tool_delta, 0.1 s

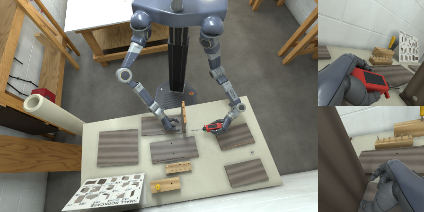R 45 1193 352, 77 64 3, 4 0 -100, 32, tips 15 14 124, 15 79 125, 7 44 74, -10 40 66, -22 40 59. L 281 1155 320, -89 45 -9, 3 25 97, 35, tips 14 -20 124, 20 -70 125, 3 -71 126, -13 -62 121, -28 -66 109. Base. Camera 2031, -7 91 40, 100 8 0

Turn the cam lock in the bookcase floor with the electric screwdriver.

R499499500500500500501t500500500m500500500r500500500l500500500 L490536519504514500485t505451478i499534485m501523490r502506498l500500500 B500500500
